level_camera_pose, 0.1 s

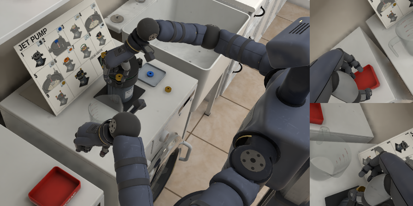R -46 875 866, 0 100 0, -96 0 -27, 19, tips 17 22 124, 15 68 125, 6 44 74, -10 40 66, -21 39 59. L -84 843 552, 0 100 0, 87 0 -49, 25, tips 15 -19 125, 15 -75 125, 6 -43 74, -10 -40 66, -22 -39 59. Base. Camera 1059, 8 75 66, 99 -11 0
R489719466500600500404500473019t500500500i500500500m500500500r500500500l500500500 L479711388500600500587500451025t500500500i500500500m500500500r500500500l500500500 B500500500

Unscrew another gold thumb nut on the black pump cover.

R487719472500600500404500473019t498502500i499502500r500500499l501500500 Li501500500m500500501l500500501
